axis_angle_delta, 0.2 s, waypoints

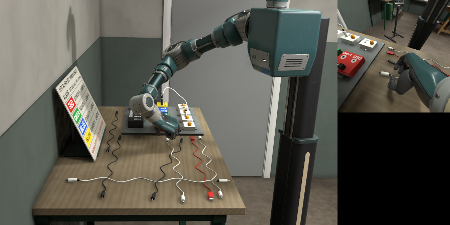R 360 -232 22, -10 -46 -88, -98 21 0, 9, tips 18 30 106, 18 63 107, 6 44 74, -9 40 66, -22 39 59. Base. Camera 774 1261 591, -26 -92 -29, -97 26 3

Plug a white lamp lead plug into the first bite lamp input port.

position: 0.0 0.2 0.0; rotation: 0.44 0.40 -0.80 0.1; gripper: 1.0; thumb: 0.0 0.0 0.0; index: 0.0 0.1 0.0; middle: 0.0 0.0 0.1; ring: 0.0 0.0 0.0; little: 0.0 0.0 -0.1
base: 0.0 0.0 0.0
